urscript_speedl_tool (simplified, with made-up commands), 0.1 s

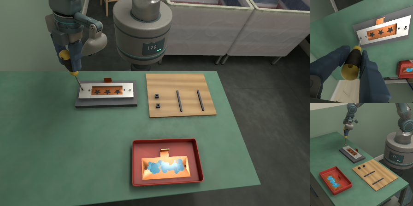R -222 419 383, -14 98 -15, 89 5 -45, 31. Base. Camera 604, 9 85 52, 99 -11 0

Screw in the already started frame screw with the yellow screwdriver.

speedl(in_tool([-0.036, 0.005, 0.008, 0.37, 0.07, 1.96]), a=5)
rq_move(193)
set_base([0.000, 0.000, 0.00])
